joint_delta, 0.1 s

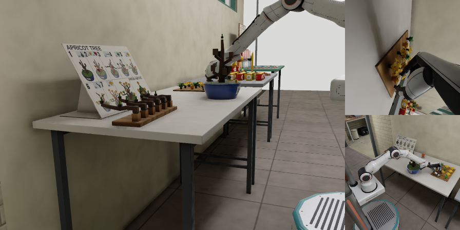R joints 12 59 70 -119 27 51, 879 -312 789, 15 -81 -57, 98 20 -2, 23, tips 22 36 176, 22 99 178, 9 62 105, -14 57 94, -31 55 85. Torso joints 451. Base. Camera 27 1357 945, 58 -79 -19, -81 -58 -2

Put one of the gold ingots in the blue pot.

R499511497479504521495t500503500i500495500m500500501r500500500l500500500
